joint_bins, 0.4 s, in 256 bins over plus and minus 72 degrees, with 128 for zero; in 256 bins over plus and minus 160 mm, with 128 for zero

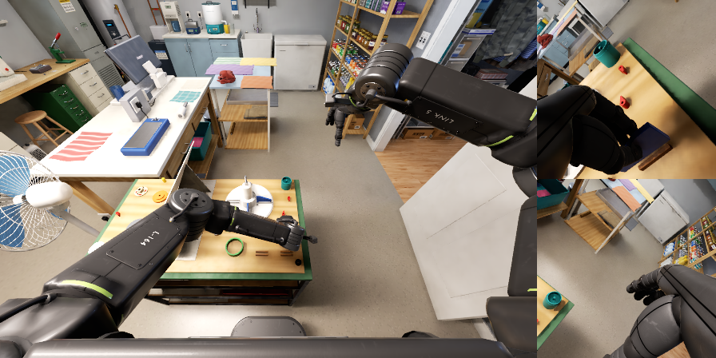R joints 99 49 -83 107 -112 81 -122, 563 -184 467, 0 0 -100, 100 0 0, 81, tips 13 -10 103, 18 89 104, 3 89 105, -11 90 102, -24 88 86. L joints 63 0 -117 79 25 -70 110, 453 -79 71, 0 1 -100, -100 0 0, 1, tips 13 -31 104, 21 -45 105, 5 -45 105, -8 -34 50, -18 -33 45. Torso joints 939. Base. Head 0 49. Camera 133 -2 757, 66 0 -75, 0 -100 0

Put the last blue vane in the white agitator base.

128 128 128 128 128 128 128 255 128 128 128 128 128 128 128 128 128 128 128 128 128 128 128 151 127 123 152 147 114 135 0 128 128 128 128 129 128 128 128 128 128 128 127 128 127 127 127 128 128 128 128 128
